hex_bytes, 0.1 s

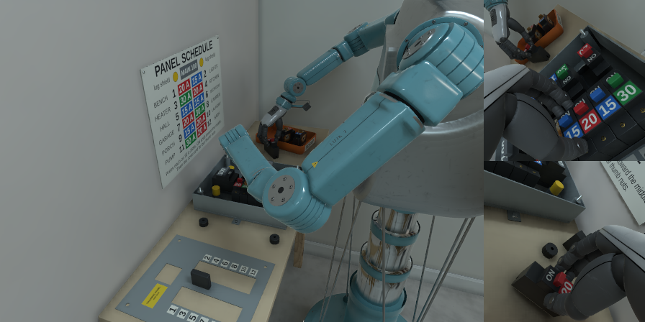R 93 582 1118, 0 100 0, -91 0 -42, 21, tips 15 28 124, 24 64 125, 6 64 125. L 23 564 806, 0 100 0, -32 1 -95, 37, tips 16 -20 124, 24 -72 126, 7 -72 125. Base. Camera 631, -2 51 86, 100 3 0

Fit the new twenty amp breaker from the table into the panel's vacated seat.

7FC8057F8800800800BB97FF7E8802800800800800800800800800800800800800C4F8008008008008008007F48097F6800800800
